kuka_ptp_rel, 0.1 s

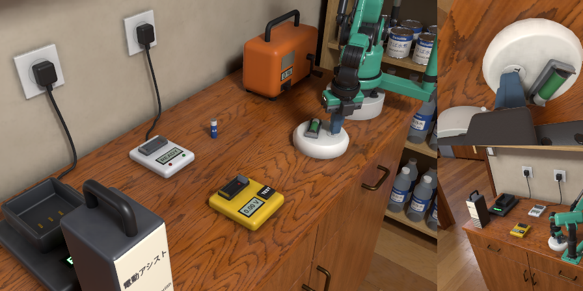R joints -16 7 152 -4 97 -34, 190 43 48, -10 -10 -99, 77 -64 -1, 0. Camera 952 360 565, -62 -53 -58, -64 77 -2

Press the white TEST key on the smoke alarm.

; hold
